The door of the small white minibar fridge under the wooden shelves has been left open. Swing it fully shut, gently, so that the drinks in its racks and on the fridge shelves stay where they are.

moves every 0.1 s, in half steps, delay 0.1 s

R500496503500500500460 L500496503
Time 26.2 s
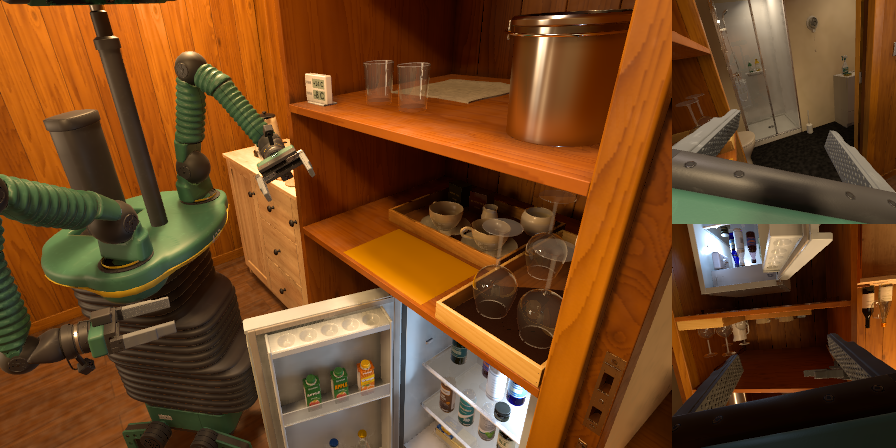C527 R402641425589507546454513588110e341560410 L467591479530511405411538476110e394529563

R507498507497498502460 L498492497502500499500
R519500513491494504460 L496482491502498496500
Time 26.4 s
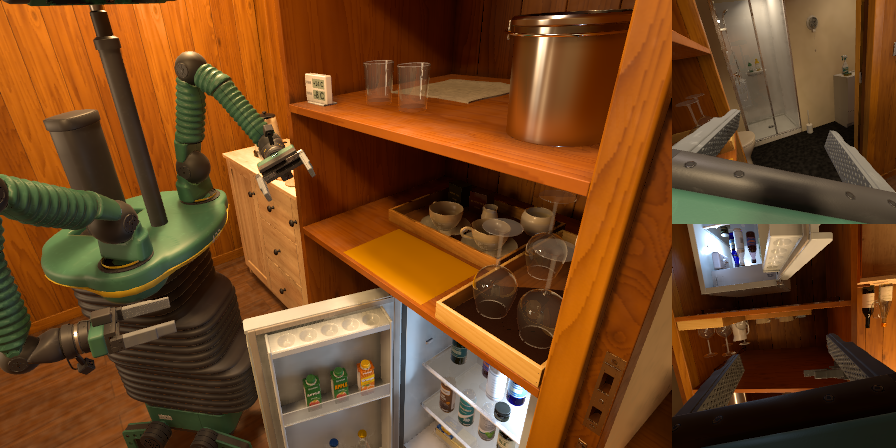C527 R403641425588508546453513587093e342559410 L467590478530511405411539477110e394529563

R535502522485488506460 L493468480504496492500
R550504528478484511460 L492456471507496490500
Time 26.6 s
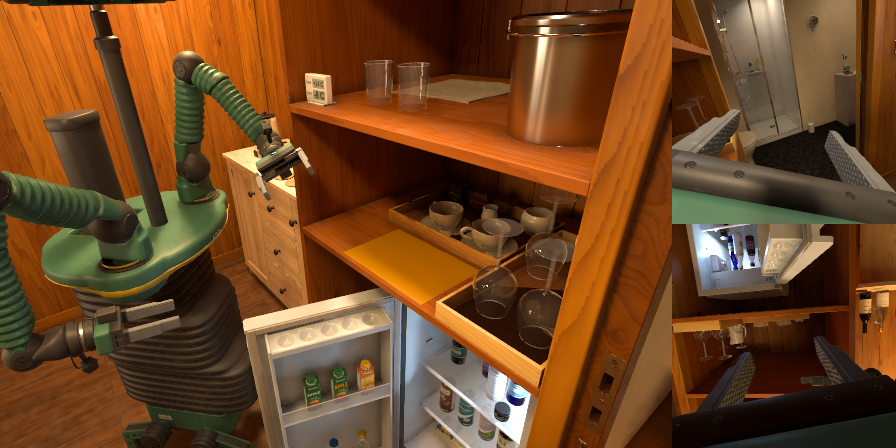C527 R406641427586512549449517584064e345557411 L467588476531512406412541476110e391528563

R562506535473482514460 L488444467509494489500
R564508538472480515460 L486436466510492486500
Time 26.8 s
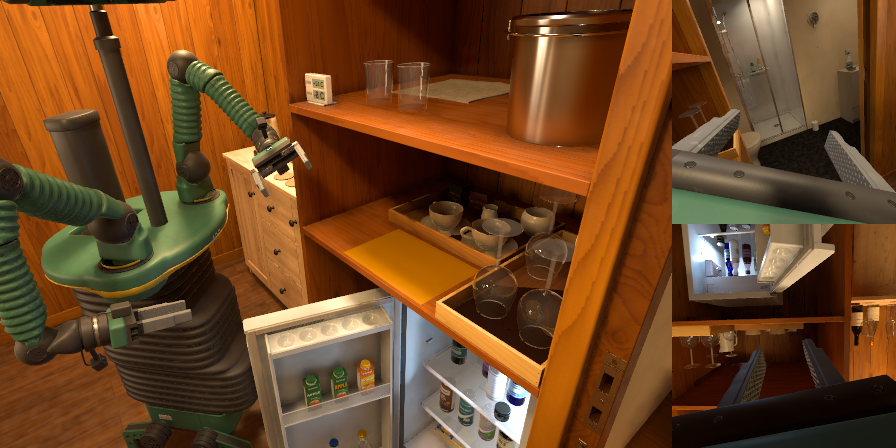C527 R413642430582521554442522579035e351552414 L466582472533513407414546476110e386528564

R564508541471480514465 L484434467510490486500
R564508541469482512500 L485438472508490487500
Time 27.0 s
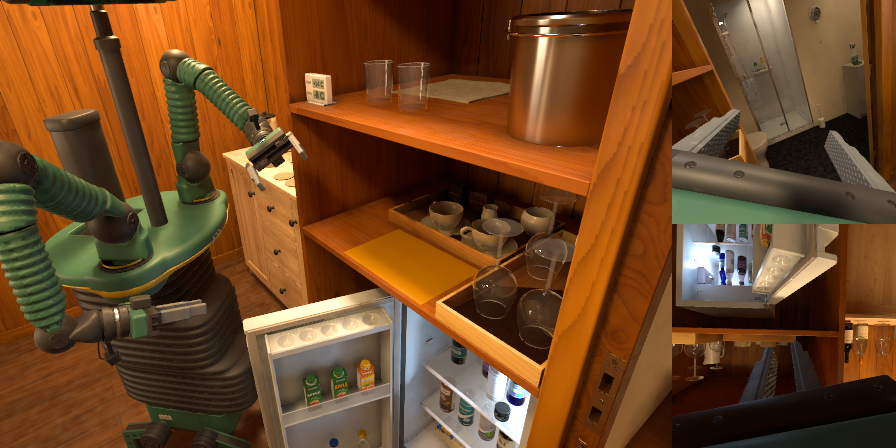C527 R420644434576531557435527571007e357548418 L464576468537515408418551475110e380527565

R564510541468484513500 L488440477506492488500
R563510543468484513500 L492444481505492489500
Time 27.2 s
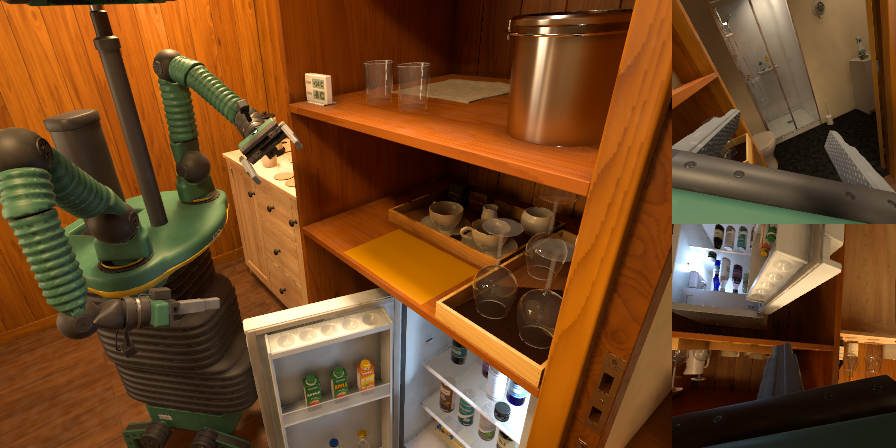C527 R427645439571541558430531564000e362544423 L463570465541516410421555474110e376527567

R561510544467484512500 L495448486505492489500
R560510546467486512500 L498450487503492490500
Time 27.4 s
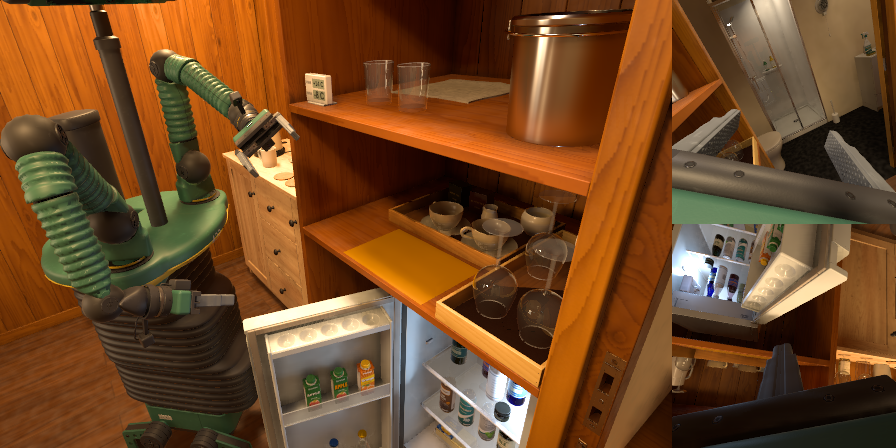C527 R434647443565551557424535555000e367541428 L463564463544516411424559473110e374527568

R561508547465488510500 L501452487503492490500
R561508550466488507500 L506452491503494490500
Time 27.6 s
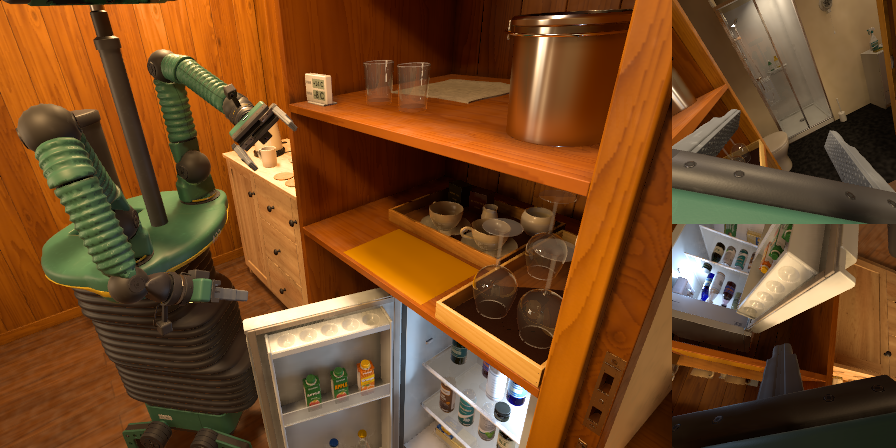C527 R441648448560560553420538546000e371538435 L463559461547515413427562471110e373527568

R559506551465490506500 L510452493501494492500
R559504551465490506500 L514452492501494492500
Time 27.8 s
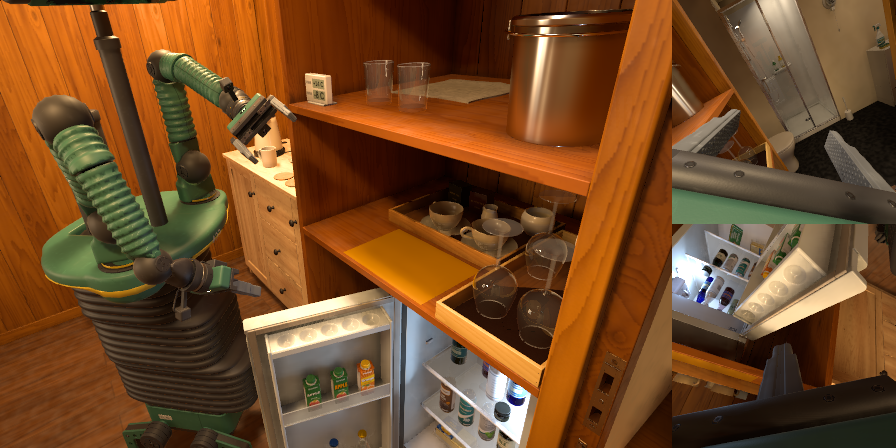C527 R447649454556568548417542538000e374535440 L464555460549515414429564470110e372527568

R557504552462492505500 L516448491500494490500
R557502555462492502500 L519444492499494488500
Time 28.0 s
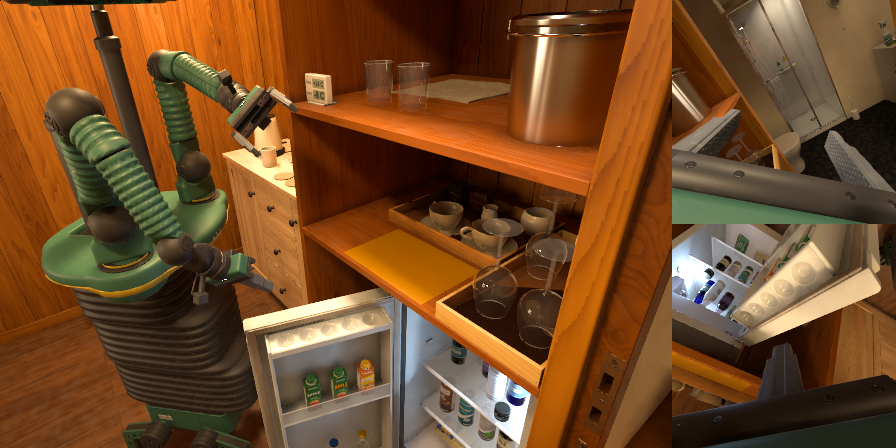C527 R454650459553575540415544529000e377534446 L466550459551513415432567469110e373527567

R554498558463494500500 L520442493499496488500
R551496557462494498500 L523438494499496488500
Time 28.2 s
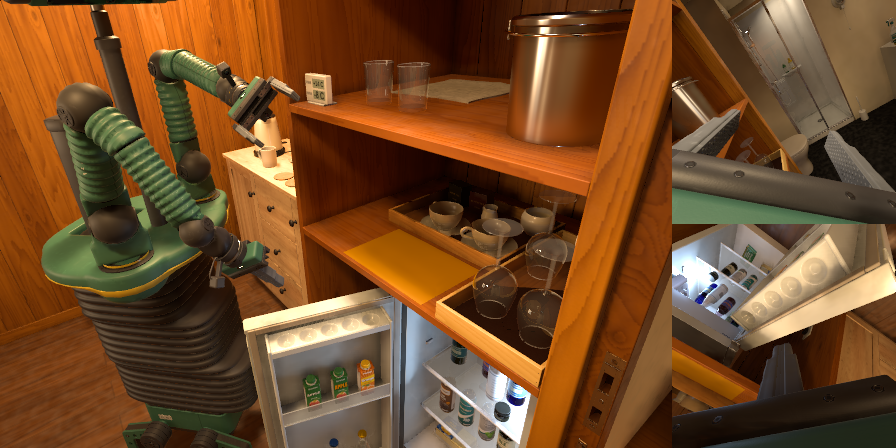C527 R459651465551580531414547520000e379533451 L469544458553511416435569468110e374527567

R543494550466496497500 L520442498497496490500
R533494543473498497500 L514452500497496492500
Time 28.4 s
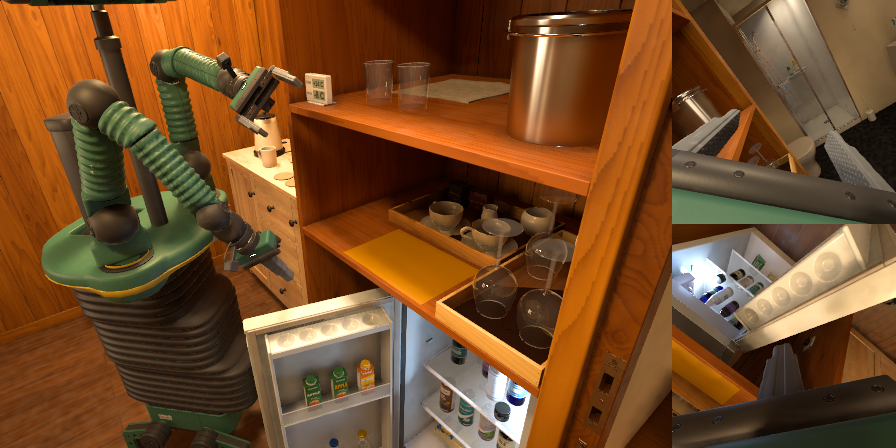C527 R464651471551583522414550512000e381532455 L471538457555509417439572467110e376527566

R526494536478498496500 L510460500497496492500
R524492534478498496500e518498556 L507464500499498491500
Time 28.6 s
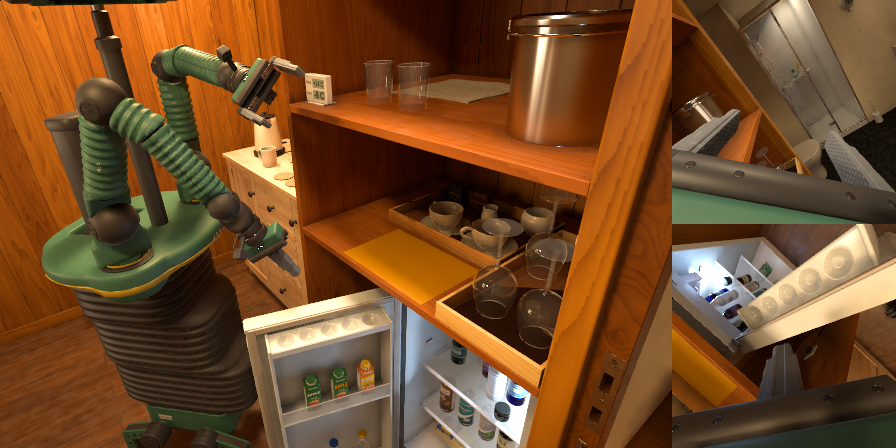C527 R467651475552584515415552507000e383532458 L473534457556507418441573465110e377527566

R527490537477498495500e518498573 L506468501498498494500
R530488545473498493500e517502562 L505472504498498497500
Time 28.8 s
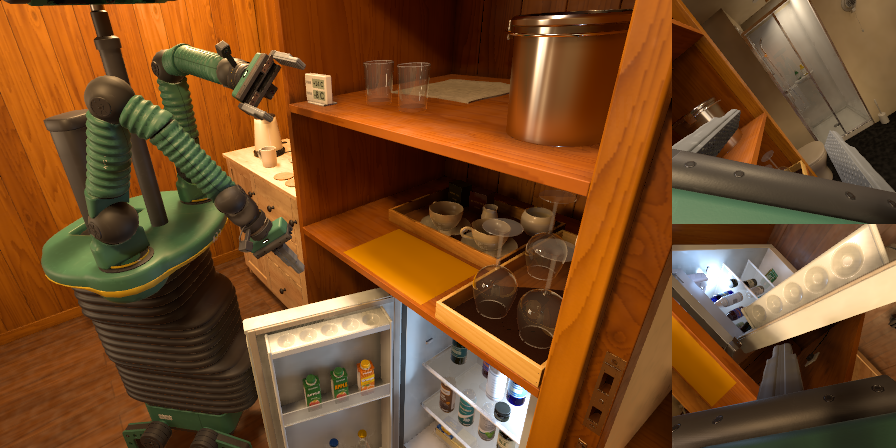C527 R470650478553584509415553502000e385532466 L474531456557505418443574465110e377527565

R529490548470498492500e523508542 L502476503498498497500
R527494552465498493500
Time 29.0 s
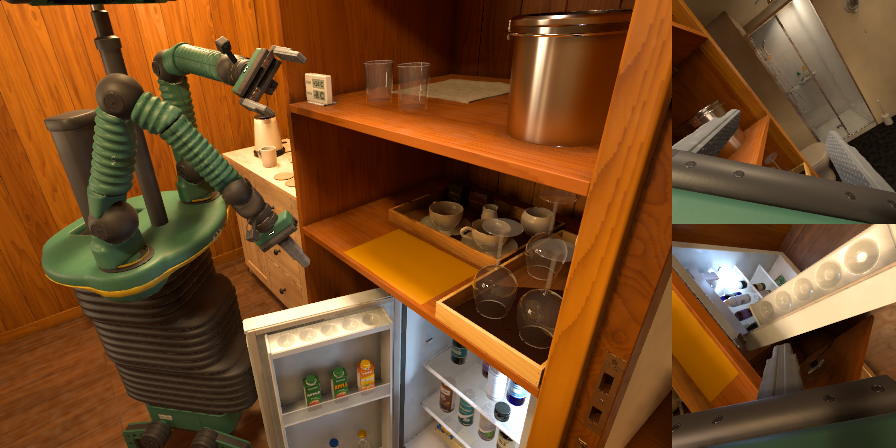C527 R473649483556583500417555495000e387533470 L474529456558504418444574464110e378527565

R528490553464498491500
R525490551466498490500 L498496501
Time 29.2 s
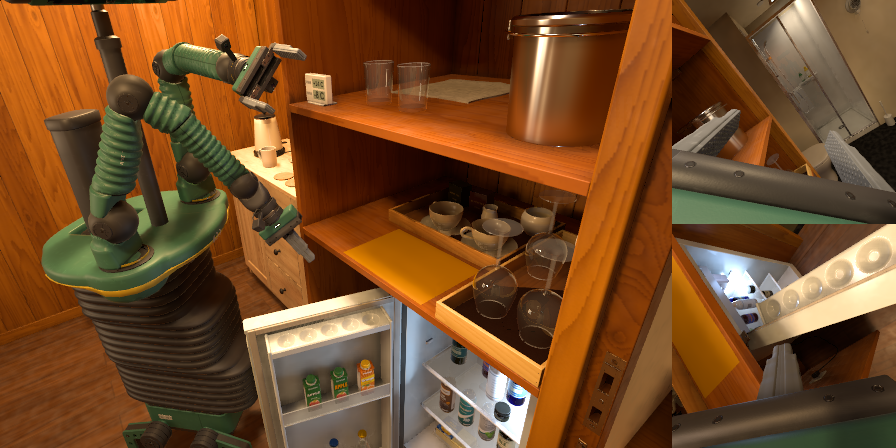C527 R477649489558581490419557487000e391534474 L474529456558504418444575464110e378527565

R518492546473500490500
R512494533480500492500
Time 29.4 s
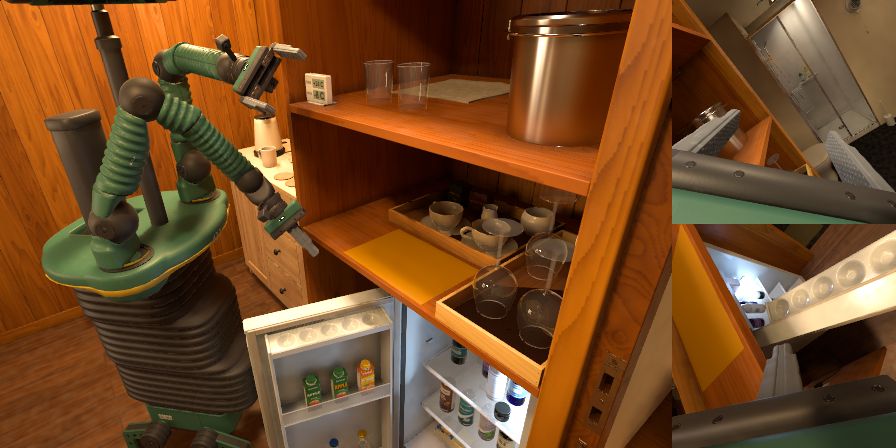C527 R479648494561577481421558481000e395537478 L475528456558503418444575464110e378527565

R507494520487500495500
R501496509
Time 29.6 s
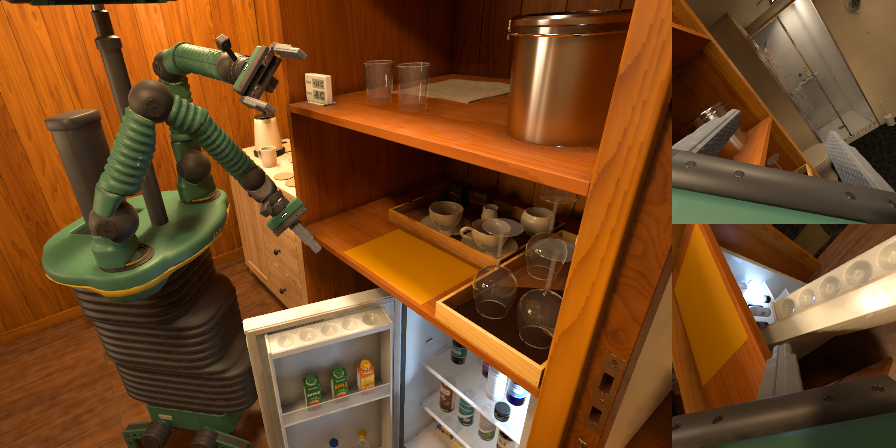C527 R480648496562575477422558477000e396538480 L475528457558503418444575464110e378527565

hold
hold
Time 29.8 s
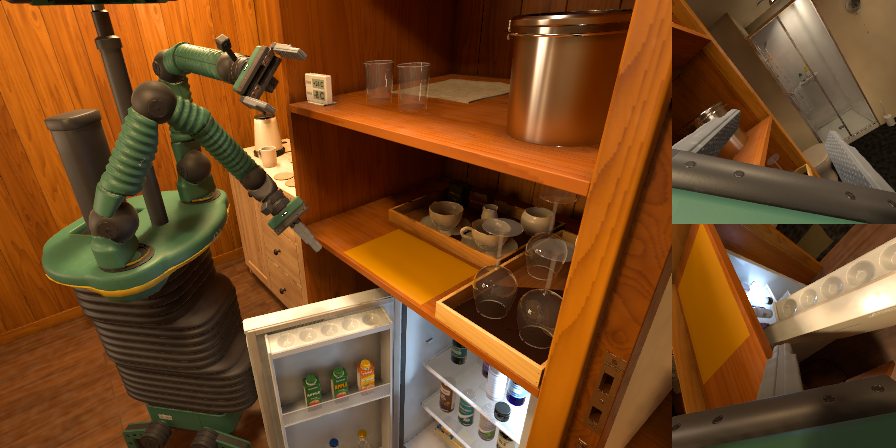C527 R480648496562575477422558477000e397538481 L474528457558503418444575464110e378527565

hold
hold
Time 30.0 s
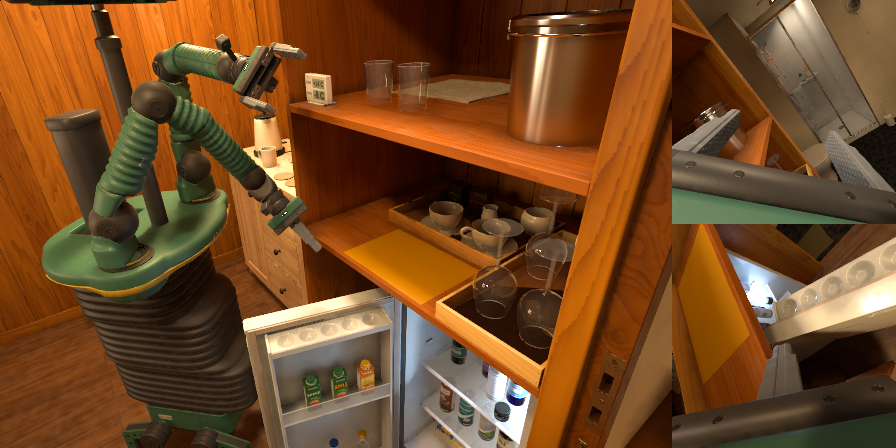C527 R480648496562575477422558477000e397538481 L474528456558503418444575464110e378527565

R497494500
L494496499
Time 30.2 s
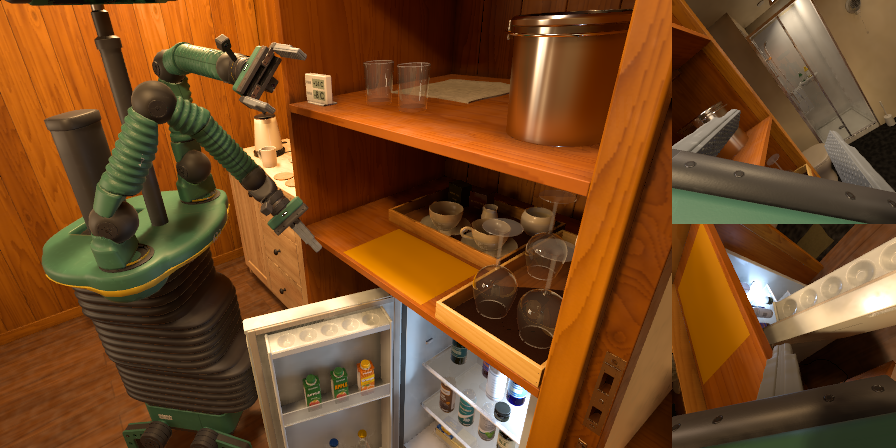C527 R480648496562575477422558477000e397538481 L475528456558503418444575464110e378527565

hold
R497496500
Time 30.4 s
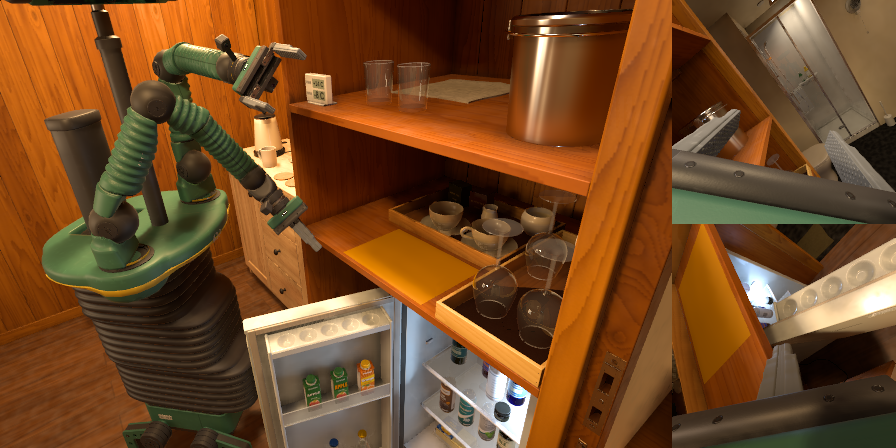C527 R480648496562575477422558477000e396538481 L474528456558503418444575464110e377527565

hold
L498496501
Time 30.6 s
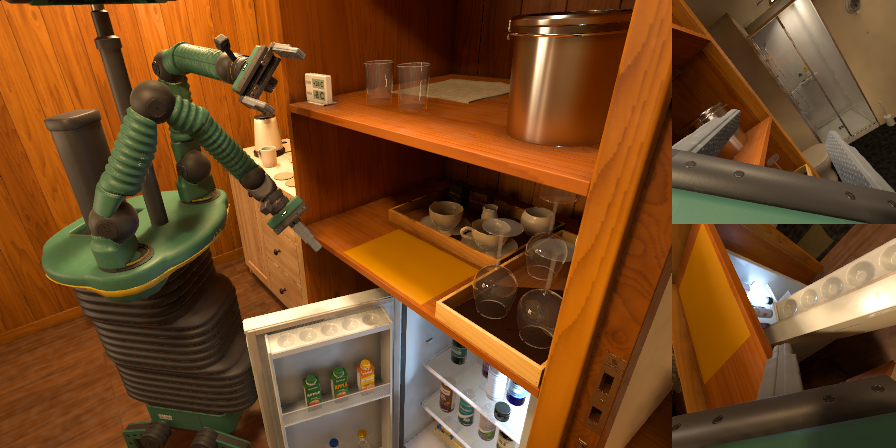C527 R480648496562575477422558477000e396538480 L474528456558503418444575464110e377527565

R497500500 L498498501
R497508500e500510497 L497506500e502512499
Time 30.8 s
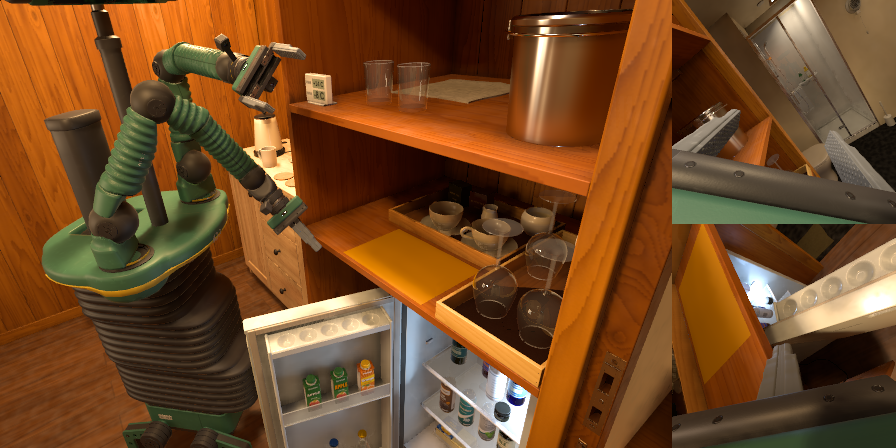C527 R480648496562575477422558477000e396538480 L474528456558503418444575464110e377527565

R498520501e499524498 L497520500e502524499
R498532501e499536498 L497532500e502536499
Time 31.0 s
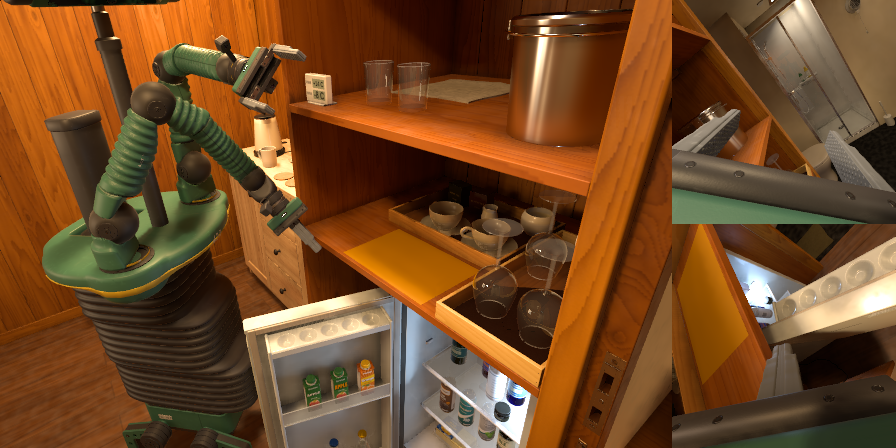C527 R480650496562575477422558477000e396540480 L474530456558503418444575464110e377529565

R500540500e502542499 L497542500e500542500
R499550498e506548501 L496550501e500544500
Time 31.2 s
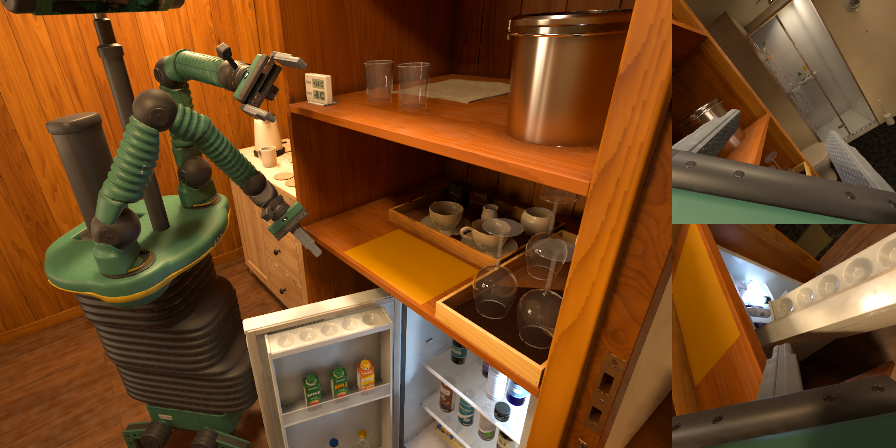C527 R480655496562575477422558477000e397545480 L474535456558504418444575464110e377534565

R497550500e506546501 L497550502e500544500
R498546501e503544500 L498546501e502542499
